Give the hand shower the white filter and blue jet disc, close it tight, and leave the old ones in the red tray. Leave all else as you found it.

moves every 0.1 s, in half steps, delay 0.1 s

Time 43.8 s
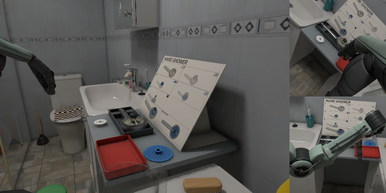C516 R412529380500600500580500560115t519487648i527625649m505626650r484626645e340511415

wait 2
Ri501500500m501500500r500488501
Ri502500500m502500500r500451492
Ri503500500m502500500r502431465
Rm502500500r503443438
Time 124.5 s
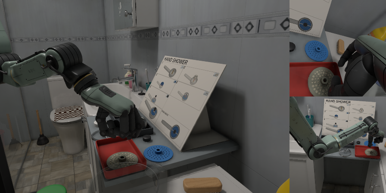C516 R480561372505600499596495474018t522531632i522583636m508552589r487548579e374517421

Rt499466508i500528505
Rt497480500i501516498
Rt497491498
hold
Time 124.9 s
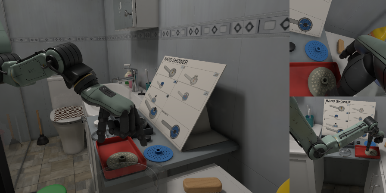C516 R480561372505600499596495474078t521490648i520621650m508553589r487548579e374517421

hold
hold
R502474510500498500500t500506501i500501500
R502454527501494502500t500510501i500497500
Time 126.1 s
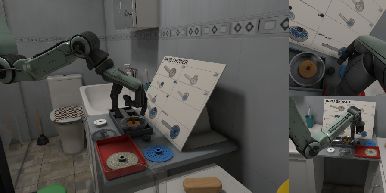C516 R484555412501600499600499504040t519516649i519598650m508553589r487548579e374519431

R507522566503486501500t500502500i500495500
R503542535503492501500t500498500i500499500
R502544514t501508499i501491499m500500499r500500499
R501534502t500501500i500499500m500500501r500500501
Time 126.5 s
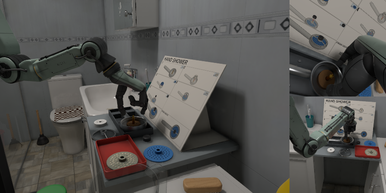C516 R485561424499600500599501514035t519518649i519592650m508553589r487548579e374519435

R500518500t500503500i500498500m500500501r500500501
Rt500499501i500503501
hold
Ri500501500
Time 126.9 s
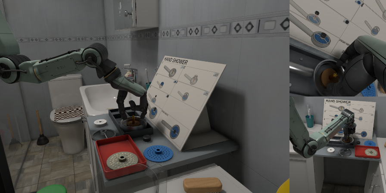C516 R485564425499600500599501514031t520521649i520591650m508552590r487548580e374519435

R499502498
R497516499
R497528499
R497528499
R499520498
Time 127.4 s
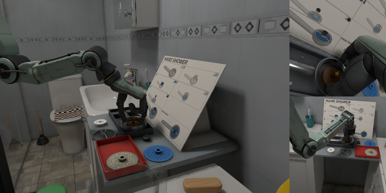C516 R485568424499600500599501514032t520521649i520591650m508552590r487548580e373519435

R500510500
Rt500499499
hold
Ri499502500
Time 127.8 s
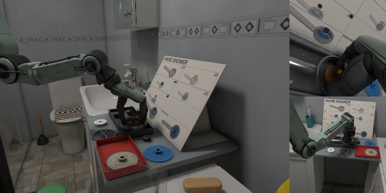C516 R485570424499600500599501514030t520523649i520590650m508552590r487548580e373519435

R500504500t499498500
R500506500t499497500
R500508500499498498500t499497501
R500510500500492500500i499503501
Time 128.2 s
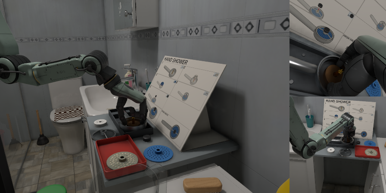C516 R485571424499600500599501514029t520523648i519590650m508552590r487548580e373519435

R500512500500486500500t500496501
R500512500500484500500i500504501
R498514501501482502500t498496500
R498514501501482502500t497495500i500505500
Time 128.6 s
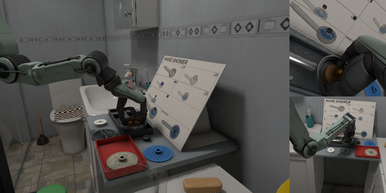C516 R485571424500600500597500523029t522523649i519589650m508552590r487548580e374519434

R498514501501482502500t496495500
R498514501499482503500t496494500
R498514501499482503500t495494500i500506500
R498516501501484502500t495493501
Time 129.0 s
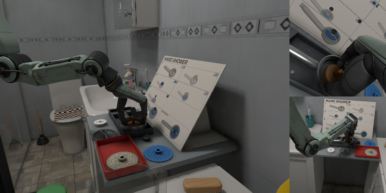C516 R485571424500600500594500535029t521523648i519589650m508552590r487548580e376518433

R498514501501488502500i501507501
R498514501501500502500
R498516501501510502500t495492501
R498516501499504503500t495492500i500507500
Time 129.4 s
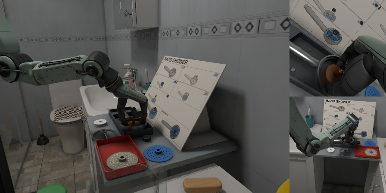C516 R485571424500600501593500538029t520523649i520590650m508552590r487548580e377518432

R498516501499496503500
R498516501499494503500t497491500i499508500
Rt497491500
hold
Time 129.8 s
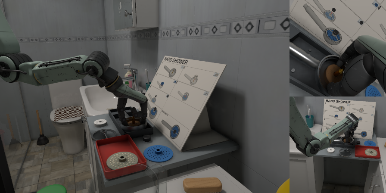C516 R485571424500600500592500538029t519523649i520590650m508552590r487548580e377518432

Rt497490500i500509501
Rt499496500i500504500
Rt500503500i500497500m500500498r500500498
Rt501508499i501492499m500499496r500500496
R498516501
Rt500508499m500500496r500500496
Rm500500496r500500497
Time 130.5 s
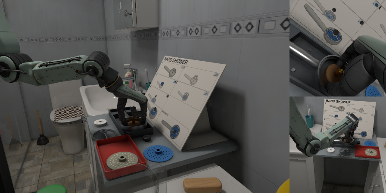C516 R485571424500600500592500538028t520523648i519589650m508552586r487548576e377518432

Rm500500496r500500497
Rm500500496r500500497
hold
R502502499500500500500m500500496r500501497
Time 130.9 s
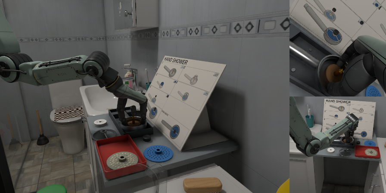C516 R485571424500600500592500538028t520523648i519589650m508552581r487548572e377518432

R500502500
Rm500501497r500501497
R498502501r500501498
R498498501m500502499r500501498
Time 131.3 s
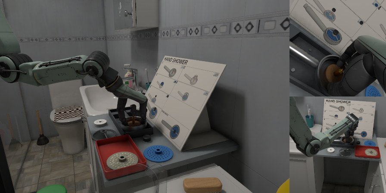C516 R485571424500600500592500538029t520523648i520589650m508553577r487550569e377518432

R498494501501498502500m500501499r500502499
R500490500
R500488500500500500500
R500486500
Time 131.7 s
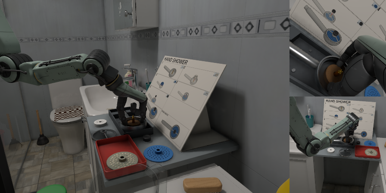C516 R485570424499600500592501539029t519523648i520589650m508554576r487552567e377518432

R501482502
R503478501
R500472500
R500468500
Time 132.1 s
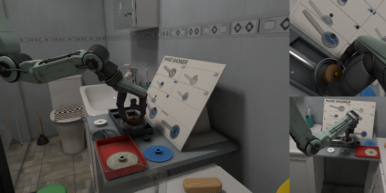C516 R485565424500600500592500539029t519523648i520589650m508554576r487552567e377518432

R500462500
R500458500
R500464500
R500476500
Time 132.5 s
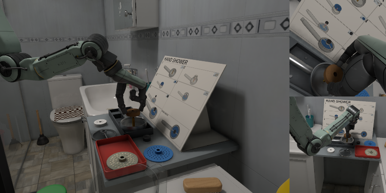C516 R485557424500600500592500539029t519523648i520589650m508554576r487552567e378517432

R500488500
hold
hold
hold
R495490483500506500500
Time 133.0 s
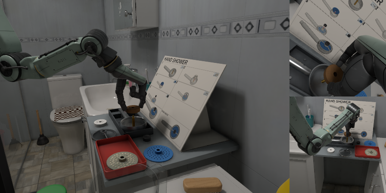C516 R485554424500600500592500539029t519523648i520589650m508554576r487552567e379517431

R488482464500514500500
R477492438500522500500
R469504418500528500500
R466510410500532500500
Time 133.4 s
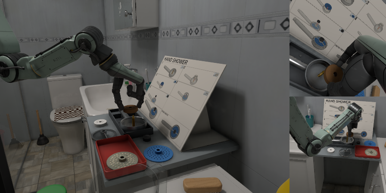C516 R482552417500600500596500529029t519523648i520589650m508554576r487552567e377518430

R466512410500534500500
R469514418498530501500
R473520429498526501500
R484534455498516501500
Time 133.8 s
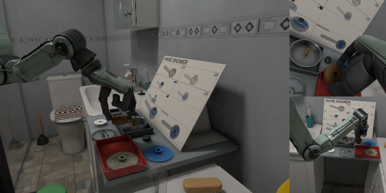C516 R475555397500600501600500506029t519523648i520589650m508554576r487552567e371519427

R492546480498508501500
R498542494
R501528502
R501514502
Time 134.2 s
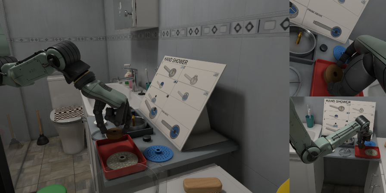C516 R472563391499600500600501497029t519523648i520589650m508554576r487552567e368520427

hold
hold
hold
R496500501
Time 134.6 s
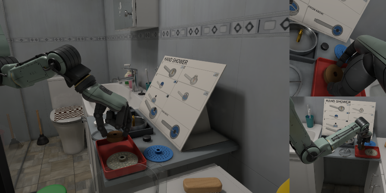C516 R472565391500600500600500498029t519523648i520589650m508554576r487552567e368520428

R494500500
hold
R497498499
hold
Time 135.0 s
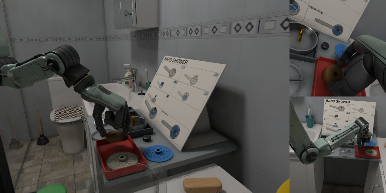C516 R472565391500600500600500498029t519523648i520589650m508554576r487552567e367520428

R500500500
R500502500
R500514500
R500528500
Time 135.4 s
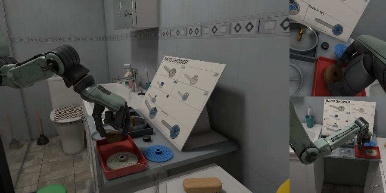C516 R472565391500600500600500498029t519523648i520589650m508554576r487552567e367520428

R501532502
R501530502
R500524500
R500518500
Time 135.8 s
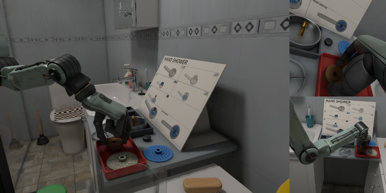C516 R472572391499600500600501498029t519523648i520589650m508554576r487552567e366521428

hold
R500502500
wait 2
Rt501504500i501496500
Rt500501500i500499500
Rt500499500i500501500
hold
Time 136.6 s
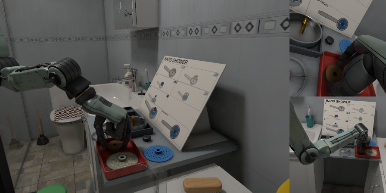C516 R472574391500600500600500498031t519522649i520591650m508554576r487552567e366521428

Rt500499500i500501500
R500498500t500499500i500501500
R500486500t500497500i500503500
R500472500i500502500m500500501r500499501
R500466500m500499506r500498506
R500468500m500499507
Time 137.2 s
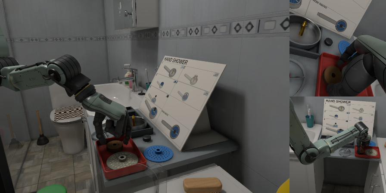C516 R472571391500600500600500498035t519520649i520593650m508554576r487551568e366521428

R500480500m500500507r500499507
Rm500500507r500499506
Rm500500506r500499505
hold
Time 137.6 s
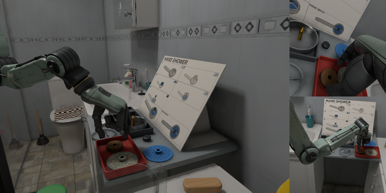C516 R472566391500600500600500498035t519519649i520593650m508553585r487549576e367521428

R500496500t500498500i500502500m500500502
R498470501r500500501
R496446506500502500500
R486448534500508500500
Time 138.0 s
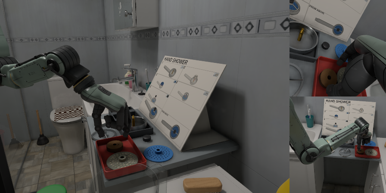C516 R471564391500600500600500498037t519518649i520595650m508553589r487548579e367520428

R471462566501512502500
R459480586501514502500
R456494593500516500500
R456500593500516500500
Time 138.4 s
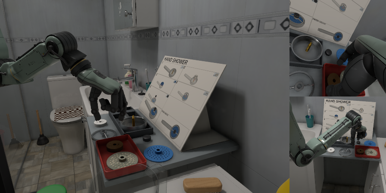C516 R466555403500600500599500489038t519517649i520595650m508553589r487549580e360523434

R456502593500516500500
R456502593503516501500
R458504593503516501500
R462514582500516500500
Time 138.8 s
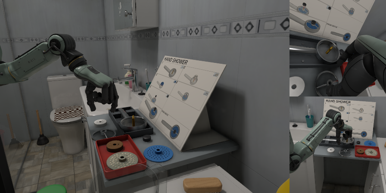C516 R456555424500600500597500477038t519517649i520595650m508553589r487549580e345525442

R466528572500512500500
R479544543503506501500
R493552516503502501500
R501546502
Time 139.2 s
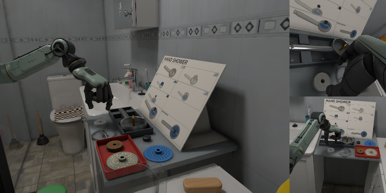C516 R449561439500600499595500468038t519517649i520595650m508553589r487549580e336525443

R500534500
R498518501
hold
hold
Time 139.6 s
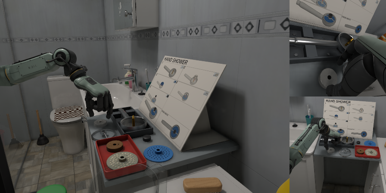C516 R449568439500600500595500467038t519517649i520595650m508553589r487549580e334525442

hold
R501518502
R500534504
R499536503
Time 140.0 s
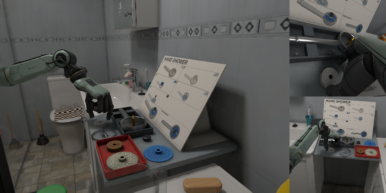C516 R449571440500600500595500467038t519517649i520595650m508553589r487549580e334525442

R498526501
R500514500
hold
hold
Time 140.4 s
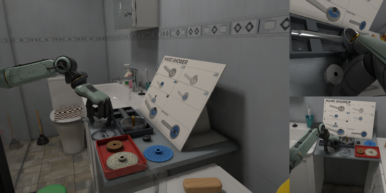C516 R449576440500600500595500467038t519517649i520595650m508553589r487549580e333525442

hold
Rt501504500i500497500
Rt501505500i500495500
Rt500505500i500495500
Rt500504500i500495500
Rt499500500i500499500
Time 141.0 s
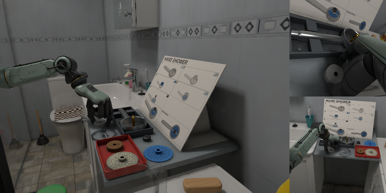C516 R449576440500600500595500467032t520521649i520591650m508553589r487549580e333525442

Rt500503500i500496500m500500499r500500499
Rt501508499i501492499m500500496r500500496
Rt501510499i501490499
Rm500500496r500500496
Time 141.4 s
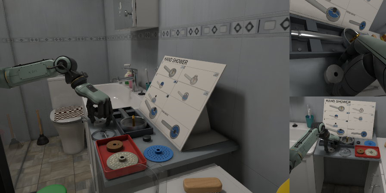C516 R449576440500600500595500467031t519522649i520590650m508553588r487549578e333525442

Rt501511498i501489498m500500496r500500497
Rm500500496r500500497
Rm500500496r500500497
Rm500500496r500501497
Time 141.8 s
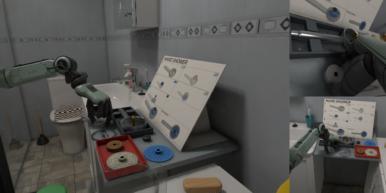C516 R449576440500600500595500467030t519522649i519589650m508553582r487549573e333525442

R500486500
R500460500m500500497r500501497
R502434499
R506416498i501490499m500501498r500501498
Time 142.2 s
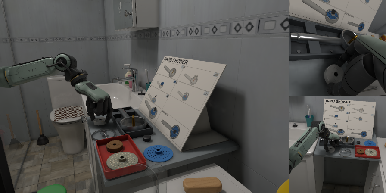C516 R449572440500600500595500467030t519522648i519589650m508553578r487550570e333525442

R526424490
R557448477r499502499
R579474466
R588494462
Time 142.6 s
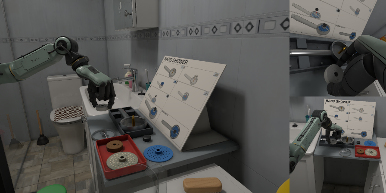C516 R455556437500600500595500467030t519522648i519589650m508554576r487551568e343525443

R586504463
R578504464
R568502470
R559502474
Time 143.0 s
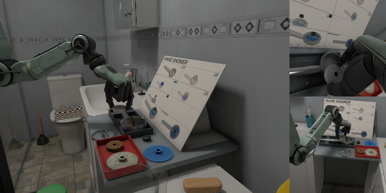C516 R474556429499600501595501468030t519522648i519589650m508554576r486552567e362523441

R546504481
R533504487
R519502493
hold
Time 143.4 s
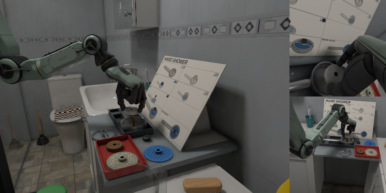C516 R484557425499600500595501468030t519522648i519589650m508554576r486552567e372520439

R500498500
hold
hold
R500514500
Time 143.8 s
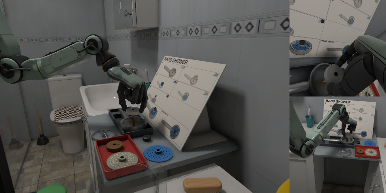C516 R485557424500600500595500467030t519522648i519589650m508554576r486552567e372520439

R499526498
R499530498
R500530500
R500530500
